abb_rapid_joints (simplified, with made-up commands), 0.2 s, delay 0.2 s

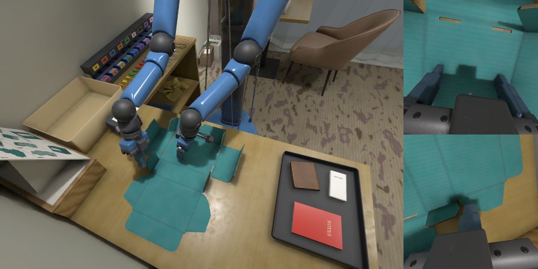R joints -1 35 54 10 -67 -85, 716 -162 910, 38 18 -91, 92 -13 36, 0. L joints -24 32 48 14 -75 -73, 560 -56 838, -1 -26 -97, -100 6 0, 93. Torso joints 769. Base. Camera 927 215 1543, -53 -26 -81, -34 94 -8
T_ROB_R: MoveAbsJ [-1.5,34.7,54.2,10.4,-66.6,-85.3], v10, fine, tool0;
T_ROB_R: g_MoveTo 0.0;
T_ROB_L: MoveAbsJ [-24.0,32.2,47.6,14.4,-75.0,-72.6], v10, fine, tool0;
T_ROB_L: g_MoveTo 93.2;
Set_torso [768.9];
Set_base [0.0,0.0,0.0];

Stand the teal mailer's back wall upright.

T_ROB_R: MoveAbsJ [-1.6,34.8,50.4,10.4,-62.5,-85.6], v80, fine, tool0;
T_ROB_L: MoveAbsJ [-23.9,32.9,44.4,14.7,-72.7,-73.3], v80, fine, tool0;
T_ROB_L: g_MoveTo 93.6;
